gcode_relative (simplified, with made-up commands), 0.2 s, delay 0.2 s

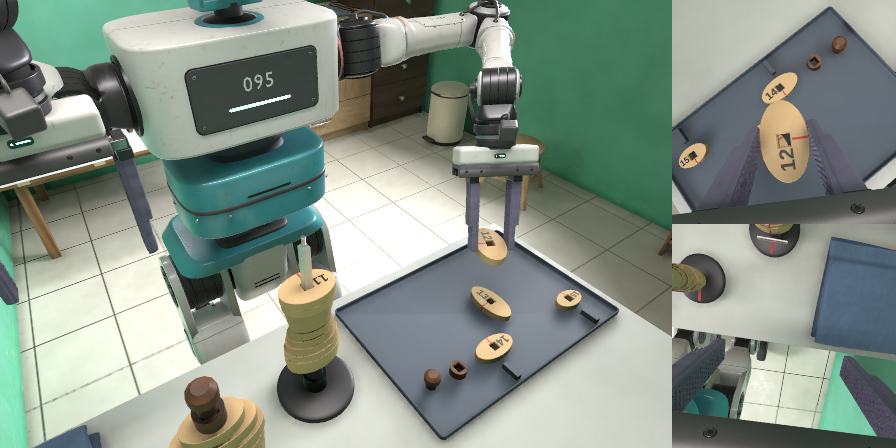R 300 -290 357, 0 0 -100, 0 -100 0, 128. L 388 292 173, 35 -20 -91, -52 -86 -1, 51. Base. Camera 750 -251 672, -68 42 -60, 54 84 -2

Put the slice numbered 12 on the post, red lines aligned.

T2 G91 G1 X-2.5 Y-40.7 Z26.2 A0.0 B0.4 C-7.1 S41.4
